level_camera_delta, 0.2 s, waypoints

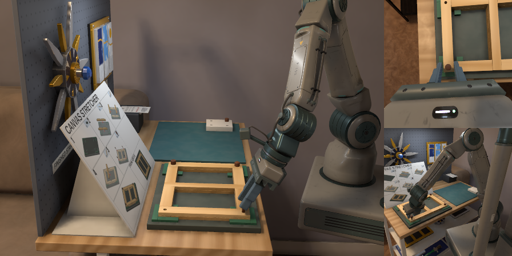R 134 521 959, -47 88 0, 0 0 100, 28. Camera 1386, 1 33 94, 100 -2 0

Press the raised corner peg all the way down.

R500489502500500500500
